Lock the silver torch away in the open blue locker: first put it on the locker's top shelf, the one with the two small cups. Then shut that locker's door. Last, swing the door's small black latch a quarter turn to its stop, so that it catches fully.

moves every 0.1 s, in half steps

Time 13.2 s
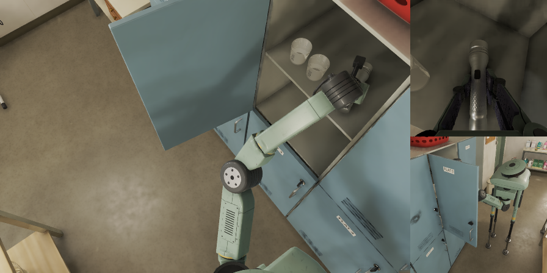C567 R595723379544577547585481451029e514742321

R498500500500500500516
hold
R500500500
hold
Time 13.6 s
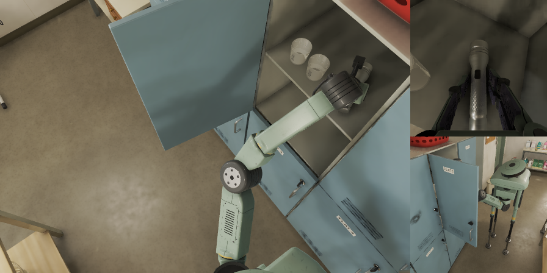C567 R595723379544577547585481451044e513742321

hold
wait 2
R496492498504502499500
R491478495511506495500
R475460491517512494500
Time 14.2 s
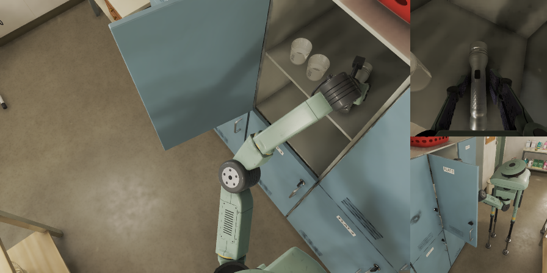C567 R594721378546574549584482449045e511742322

R456446484525518495500
R432446479529520498500
R412452477531520498500
R400464479530518502500e407524502
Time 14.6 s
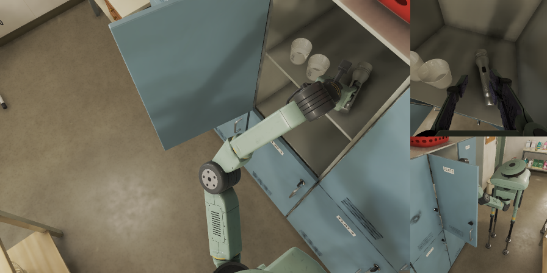C567 R581711374555563556576492435045e495743322

R396474481530516506500e411532501
R393486484527514508500
R391496486527514510500
R388506490525514511500
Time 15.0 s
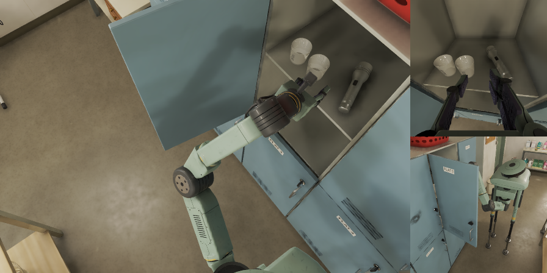C567 R559707370558553562568510428045e476751321

R386514491525512513500e417552487
R388520494527510513500e423560488
R392524494525510513500e427562485
R392528494524510515500e430562479
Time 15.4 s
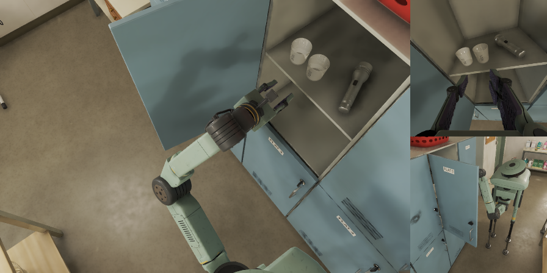C567 R536710368559545567561530426045e459763318

R388530492524510515497e433566475
R390528490524508515500e437568472
R393526488527508513500e443566471
R391526484527508513500e448566467
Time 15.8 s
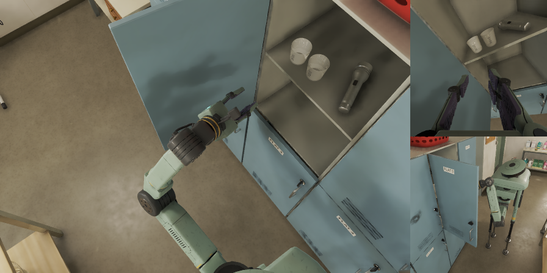C567 R513716366559538571552550430042e446777312

R391524482525508513500e454562466
R391522482526508515500e460564467
R392522480527508513500e464562465
R394522480525508513500e470556466
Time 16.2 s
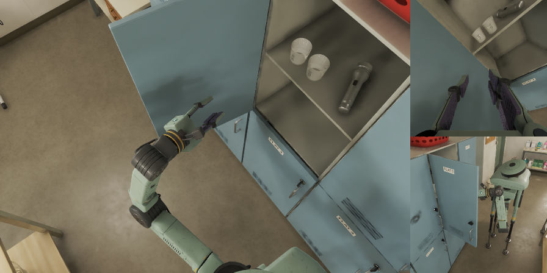C567 R490721362560530574542567439042e437791305

R392522480525508513500e474550466
R391522482525508513500e478552467
R393524484525506513500e482544469
R395528487523506513500e485542472
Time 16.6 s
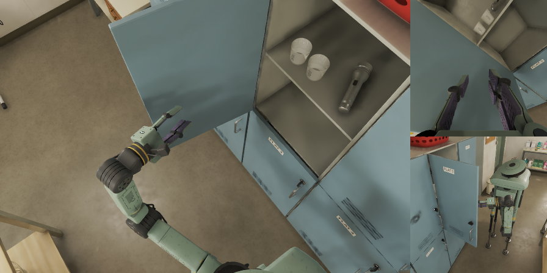C567 R467725358562522576532581451042e432802298

R392528490523506513500e489534476
R394530496525506513500
R394534507525506513500
R402540524526508515500
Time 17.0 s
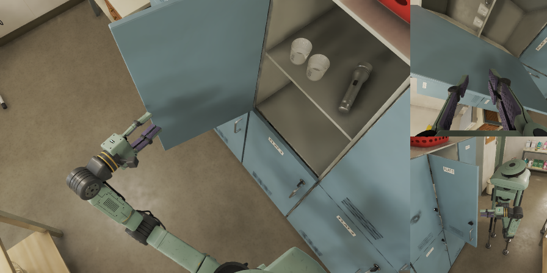C567 R445732357564514576522591465042e430809293

R412544541528508516500
R437546565530510516500
R465544586528510518500e522504533
R499544601526510517500
